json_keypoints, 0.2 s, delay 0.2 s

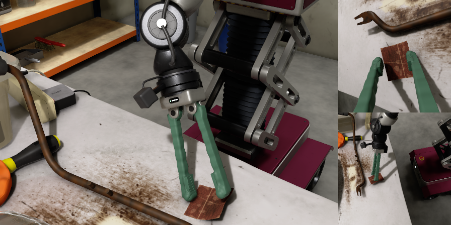R 705 260 731, 28 50 -82, 16 -87 -47, 45. Camera 1118 496 1183, -67 -50 -55, -59 81 -1
{"arm": {"points": [670.6, 200.0, 829.8, 699.4, 288.2, 747.0, 709.7, 231.5, 716.0]}}

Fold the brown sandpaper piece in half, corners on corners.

{"arm": {"points": [670.7, 202.4, 826.6, 697.9, 295.1, 746.3, 709.5, 230.5, 710.4]}}
